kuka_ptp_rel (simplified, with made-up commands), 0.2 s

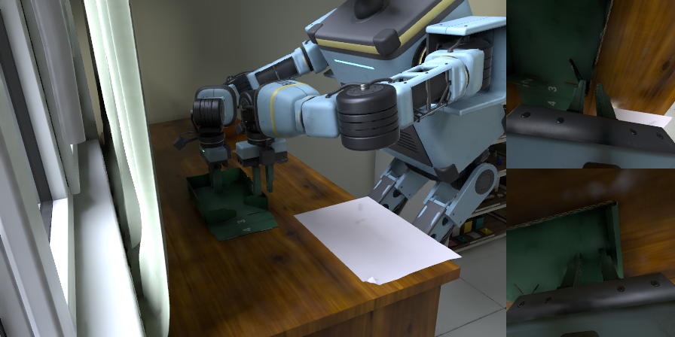R joints 98 22 -73 88 67 -96 63, 540 -91 14, 1 0 -100, -3 -100 0, 29. L joints 116 24 -94 105 84 -85 -10, 461 60 53, -1 -1 -100, -100 3 1, 18. Torso joints 341. Base. Camera 807 927 492, -32 -87 -38, -93 37 -6

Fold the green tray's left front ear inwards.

R: PTP_REL {A1 0.01, A2 -0.05, A3 -0.01, A4 -0.05, A5 -0.01, A6 -0.01, A7 0.00}
R: GRIP(29.6)
L: PTP_REL {A1 0.85, A2 2.03, A3 1.28, A4 -0.94, A5 0.92, A6 -1.51, A7 5.46}
L: GRIP(14.5)
